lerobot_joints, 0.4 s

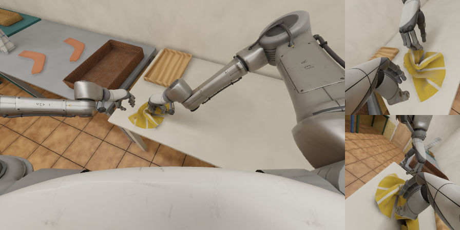R joints 85 32 -118 114 14 -28 81, 477 83 87, 0 1 -100, 34 94 1, 30, tips 15 28 134, 25 73 135, 6 74 135, -11 74 132. L joints 54 78 -94 124 30 -22 43, 511 256 82, 1 -1 -100, -65 76 -1, 29, tips 15 -28 134, 25 -74 135, 7 -74 135, -11 -75 131. Torso joints 792. Base. Head 0 60. Camera 122 2 673, 49 0 -87, 0 -100 0
{"right_j1.pos": 85.4, "right_j2.pos": 31.7, "right_j3.pos": -117.8, "right_j4.pos": 114.1, "right_j5.pos": 14.4, "right_j6.pos": -28.0, "right_j7.pos": 80.6, "right_grip.pos": 29, "right_thumb_x.pos": 14.8, "right_thumb_y.pos": 27.6, "right_thumb_z.pos": 134.4, "right_index_x.pos": 24.7, "right_index_y.pos": 73.4, "right_index_z.pos": 135.0, "right_middle_x.pos": 6.5, "right_middle_y.pos": 73.7, "right_middle_z.pos": 135.4, "right_ring_x.pos": -11.2, "right_ring_y.pos": 73.9, "right_ring_z.pos": 131.7, "left_j1.pos": 53.6, "left_j2.pos": 77.5, "left_j3.pos": -94.4, "left_j4.pos": 123.9, "left_j5.pos": 29.9, "left_j6.pos": -22.0, "left_j7.pos": 42.7, "left_grip.pos": 28, "left_thumb_x.pos": 14.9, "left_thumb_y.pos": -28.1, "left_thumb_z.pos": 133.8, "left_index_x.pos": 24.7, "left_index_y.pos": -73.6, "left_index_z.pos": 135.4, "left_middle_x.pos": 6.6, "left_middle_y.pos": -73.7, "left_middle_z.pos": 135.0, "left_ring_x.pos": -11.2, "left_ring_y.pos": -74.6, "left_ring_z.pos": 131.3, "t1.pos": 792.4, "forward.pos": 0.0, "left.pos": 0.0, "turn_left.pos": 0.0, "pan.pos": 0.1, "tilt.pos": 60.3}

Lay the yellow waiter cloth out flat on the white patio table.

{"right_j1.pos": 84.7, "right_j2.pos": 31.0, "right_j3.pos": -117.9, "right_j4.pos": 112.3, "right_j5.pos": 13.9, "right_j6.pos": -25.7, "right_j7.pos": 79.2, "right_grip.pos": 29, "right_thumb_x.pos": 14.7, "right_thumb_y.pos": 28.0, "right_thumb_z.pos": 134.5, "right_index_x.pos": 24.7, "right_index_y.pos": 73.3, "right_index_z.pos": 134.9, "right_middle_x.pos": 6.5, "right_middle_y.pos": 73.8, "right_middle_z.pos": 135.4, "right_ring_x.pos": -11.2, "right_ring_y.pos": 73.9, "right_ring_z.pos": 131.7, "left_j1.pos": 52.4, "left_j2.pos": 77.4, "left_j3.pos": -94.3, "left_j4.pos": 123.7, "left_j5.pos": 28.7, "left_j6.pos": -21.1, "left_j7.pos": 42.1, "left_grip.pos": 28, "left_thumb_x.pos": 15.2, "left_thumb_y.pos": -27.8, "left_thumb_z.pos": 133.9, "left_index_x.pos": 24.7, "left_index_y.pos": -73.1, "left_index_z.pos": 134.7, "left_middle_x.pos": 6.6, "left_middle_y.pos": -73.6, "left_middle_z.pos": 135.0, "left_ring_x.pos": -11.2, "left_ring_y.pos": -74.5, "left_ring_z.pos": 131.4, "t1.pos": 792.3, "forward.pos": 0.0, "left.pos": 0.1, "turn_left.pos": 0.0, "pan.pos": 0.0, "tilt.pos": 60.3}
